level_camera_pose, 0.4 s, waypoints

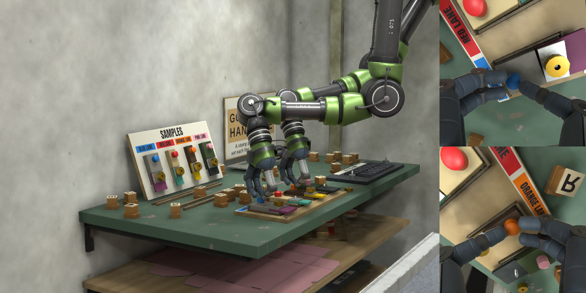R 206 393 1752, -4 100 7, -42 -8 90, 14, tips 0 -17 130, 12 15 131, -12 14 131. L 102 393 1606, -3 100 7, 42 8 -90, 13, tips 0 16 130, 12 -15 130, -12 -15 131. Base. Camera 435, 0 16 99, 100 1 0
R551598688496600507458492590014t500500500i500500500m500500500 L525598651497600507542508410013t500500500i500500500m500500500 B500500500

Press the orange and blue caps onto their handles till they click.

R551597688497600506458493590000t500507500i500493500m500493500 L526597651497600507542507410007t500501500i500507500m500508500
